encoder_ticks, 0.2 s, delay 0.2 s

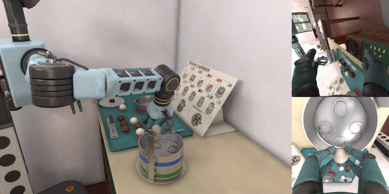R joints 66 105 -73 102 -69 78 13, 355 -486 134, 9 28 -95, -95 30 0, 20, tips 18 -19 131, 19 17 131, -19 19 131, -19 -18 130. L joints -25 7 -10 141 69 -100 -78, 218 5 107, -20 -88 -42, 27 36 -89, 112, tips 19 66 131, 19 -66 131, -19 -66 131, -19 66 131. Torso joints 639. Base. Camera -61 -971 523, 56 74 -38, 79 -61 -1
2802,3242,1214,3211,1267,2937,2194,20,18,-19,131,19,17,131,-19,19,131,-19,-18,130,1761,2124,1936,3649,2834,908,1159,112,19,66,131,19,-66,131,-19,-66,131,-19,66,131,639,0,0,2048

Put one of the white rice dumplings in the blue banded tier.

2791,3238,1201,3211,1259,2915,2197,16,18,-18,130,19,15,130,-19,17,130,-19,-16,130,1761,2124,1936,3649,2834,908,1159,112,19,66,131,19,-66,131,-19,-66,131,-19,66,131,639,0,0,2048
